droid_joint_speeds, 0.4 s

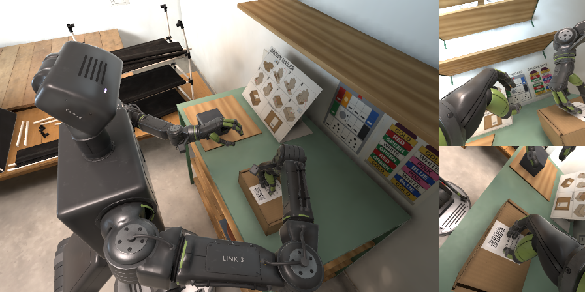R joints 80 31 -84 92 90 -73 -26, 469 -72 877, -2 -28 -96, 7 96 -28, 26, tips 15 24 124, 24 64 125, 6 67 125, -10 40 66, -22 39 59. L joints 5 52 -39 139 134 38 -81, 431 117 971, 75 -47 -46, -54 -3 -84, 40, tips 15 -19 124, 24 -74 125, 6 -74 125, -10 -40 66, -21 -39 59. Torso joints 376. Base. Camera 131 -437 1611, 26 62 -74, 92 -40 -1

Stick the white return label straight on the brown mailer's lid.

[0.01, 0.19, -0.07, 0.34, -0.03, 0.06, 0.16, 0.64, 0.000, 0.000, 0.000, 0.001, 0.011, -0.001, 0.000, 0.002, 0.001, 0.000, 0.000, 0.000, 0.000, 0.000, 0.000, 0.00, 0.00, 0.00, -0.01, -0.01, 0.00, 0.00, 0.59, 0.000, 0.000, 0.000, 0.000, 0.000, 0.000, 0.000, 0.000, 0.000, 0.000, 0.000, 0.000, 0.000, 0.000, 0.000, 0.002, 0.000, 0.000, 0.000]
